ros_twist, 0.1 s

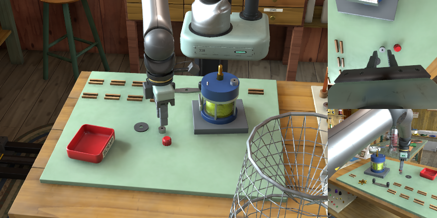R 664 -93 64, 0 0 -100, 93 36 0, 28. Base. Camera 1685 81 855, -79 -13 -59, -14 99 -3

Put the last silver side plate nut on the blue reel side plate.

twist: {linear: {x: 0.006, y: -0.006, z: -0.035}, angular: {x: -0.02, y: 0.01, z: 0.92}}
gripper: {position: 0.028}
cmd_vel: {linear: {x: 0.000, y: 0.000}, angular: {z: 0.00}}
